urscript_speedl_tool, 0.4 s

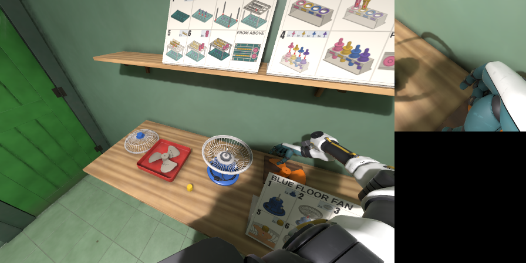R 442 592 489, -56 83 -5, -6 2 100, 44, tips 15 6 124, 15 88 126, 6 43 74, -10 41 66, -21 39 59. Base. Camera 704, 0 63 77, 100 0 0

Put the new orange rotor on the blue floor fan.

speedl(in_tool([-0.112, -0.063, 0.007, -0.10, -0.09, 0.10]), a=5)
rq_move(139)
set_thumb([0.000, 0.000, 0.000])
set_index([0.000, 0.000, 0.000])
set_middle([0.000, 0.000, 0.000])
set_ring([0.000, 0.000, 0.000])
set_little([0.000, 0.000, 0.000])
set_base([0.000, 0.000, 0.000])
